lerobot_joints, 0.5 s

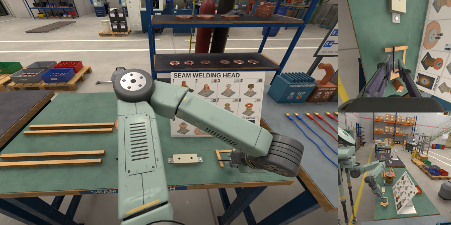R joints -16 109 88 139 101 93 -32, 530 -260 52, 50 -1 -86, 86 -2 50, 16. Torso joints 619. Base. Head -4 40. Camera 240 -5 538, 76 -5 -64, -6 -100 0
{"j1.pos": -16.2, "j2.pos": 109.3, "j3.pos": 87.9, "j4.pos": 138.9, "j5.pos": 101.4, "j6.pos": 93.0, "j7.pos": -32.4, "grip.pos": 13, "t1.pos": 618.6, "forward.pos": 0.0, "left.pos": 0.0, "turn_left.pos": 0.0, "pan.pos": -3.5, "tilt.pos": 40.0}

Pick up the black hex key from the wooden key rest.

{"j1.pos": -15.1, "j2.pos": 107.4, "j3.pos": 92.7, "j4.pos": 137.1, "j5.pos": 105.7, "j6.pos": 91.0, "j7.pos": -32.0, "grip.pos": 13, "t1.pos": 618.7, "forward.pos": 0.0, "left.pos": 0.0, "turn_left.pos": 0.0, "pan.pos": -3.7, "tilt.pos": 40.0}
